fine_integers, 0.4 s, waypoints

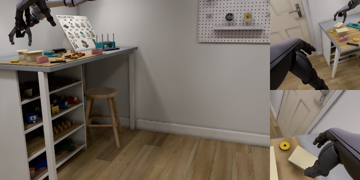R 484 -251 903, 11 4 -99, 93 34 12, 72, tips 15 4 124, 24 90 125, 5 91 126, -11 40 66, -27 37 59. L 160 199 1003, -11 -40 -91, -98 21 3, 96, tips 15 12 123, 26 -105 124, 5 -106 125, -16 -106 122, -40 -102 103. Base. Camera -292 1177 998, 9 -97 -24, -100 -9 -1
48402,-25068,90349,17653,25122,1527,7192,1476,357,12446,2447,9044,12549,500,9052,12564,-1130,3996,6567,-2698,3729,5945,15952,19916,100295,17407,-21497,3516,9600,1502,1198,12309,2592,-10542,12444,500,-10619,12530,-1612,-10633,12168,-3972,-10202,10319,0,0,0

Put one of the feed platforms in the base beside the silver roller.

48481,-25051,87965,17651,25121,1523,7203,1485,352,12447,2454,9060,12548,500,9068,12565,-1149,4063,6553,-2728,3725,5899,15948,19908,100296,17407,-21495,3517,9600,1500,1194,12310,2592,-10540,12445,500,-10616,12531,-1612,-10632,12168,-3972,-10201,10319,-5,-22,0
